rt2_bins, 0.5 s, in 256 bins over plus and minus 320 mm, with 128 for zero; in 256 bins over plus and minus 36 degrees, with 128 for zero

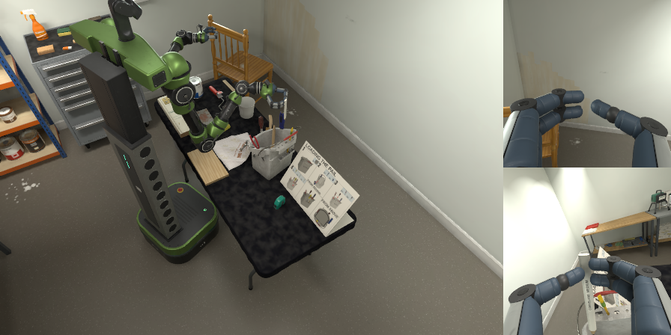R 472 -524 500, -3 -99 -15, -97 6 -24, 5, tips 0 -12 129, 12 10 131, -12 11 130. L 844 327 427, 97 -23 3, -23 -97 -2, 9, tips 0 14 129, 12 -12 130, -12 -13 131. Base. Camera -612 -1259 1565, 48 42 -77, 66 -75 -1

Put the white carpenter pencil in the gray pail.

0 124 115 123 111 164 127 255 128 128 128 128 128 128 128 128 128 128 128 128 128 128 128 237 128 128 128 128 128 128 128 128 128 128 128 128
